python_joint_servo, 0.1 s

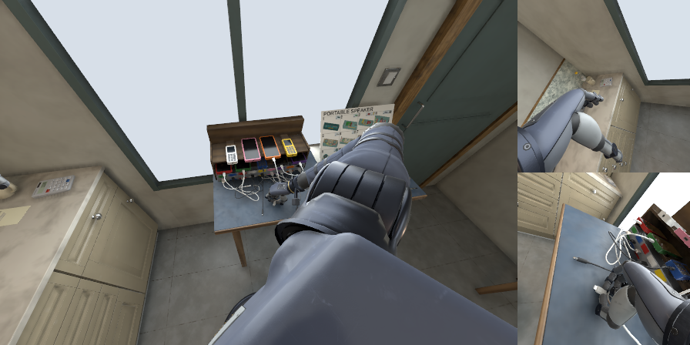R joints -12 76 -49 85 31 12 37, 309 -465 -5, 1 9 -100, 95 31 4, 1, tips 18 34 105, 18 57 107, 7 43 74, -10 40 66, -22 39 59. L joints 84 15 -50 88 45 -108 51, 607 61 520, 0 0 -100, -100 0 0, 96, tips 15 12 123, 21 -106 124, 4 -106 125, -13 -107 122, -28 -104 102. Torso joints 908. Base. Head -53 50. Camera 96 -60 756, 39 -51 -76, -79 -61 0
right.servo_j([-0.205, 1.333, -0.861, 1.492, 0.545, 0.213, 0.647])
right.gripper.move(0.001)
right.move_thumb(0.018, 0.034, 0.105)
right.move_index(0.018, 0.057, 0.107)
right.move_middle(0.007, 0.043, 0.074)
right.move_ring(-0.010, 0.040, 0.066)
right.move_little(-0.022, 0.039, 0.059)
left.servo_j([1.467, 0.266, -0.880, 1.540, 0.794, -1.884, 0.883])
left.gripper.move(0.096)
left.move_thumb(0.015, 0.012, 0.123)
left.move_index(0.021, -0.106, 0.124)
left.move_middle(0.004, -0.106, 0.125)
left.move_ring(-0.013, -0.107, 0.122)
left.move_little(-0.028, -0.104, 0.102)
torso.move(0.908)
base.move(0.000, 0.000, 0.000)
head.move(-0.917, 0.868)

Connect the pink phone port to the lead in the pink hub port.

right.servo_j([-0.201, 1.328, -0.866, 1.485, 0.541, 0.217, 0.650])
right.gripper.move(0.000)
right.move_thumb(0.019, 0.046, 0.100)
right.move_index(0.021, 0.045, 0.101)
right.move_middle(0.007, 0.043, 0.072)
right.move_ring(-0.010, 0.040, 0.064)
right.move_little(-0.021, 0.039, 0.057)
left.servo_j([1.469, 0.264, -0.881, 1.535, 0.793, -1.883, 0.881])
